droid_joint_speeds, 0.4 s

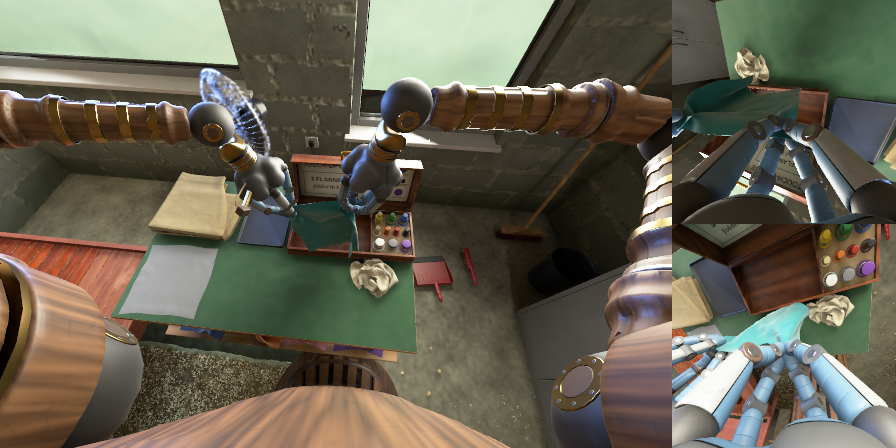R joints 40 91 -90 130 90 -75 -117, 497 -16 1177, 0 24 -97, -90 -43 -11, 0, tips 0 -9 179, 10 -1 182, 1 8 178, -12 4 179. L joints 63 98 -105 130 99 -54 14, 509 161 1125, -2 -40 -92, -69 67 -27, 0, tips 0 9 182, 12 2 183, -2 -9 183, -14 -3 181. Torso joints 475. Camera 104 4 1706, 53 4 -85, 7 -100 0

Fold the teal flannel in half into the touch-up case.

[0.02, -0.03, -0.07, -0.06, -0.04, -0.01, -0.45, 1.00, 0.000, -0.023, 0.018, 0.031, 0.000, 0.030, 0.000, 0.029, 0.026, -0.031, 0.000, 0.026, -0.17, 0.15, 0.02, 0.02, -0.07, -0.08, 0.28, 1.00, 0.000, 0.000, 0.000, 0.000, 0.000, 0.000, 0.000, 0.000, 0.000, 0.000, 0.000, 0.000, 0.001]
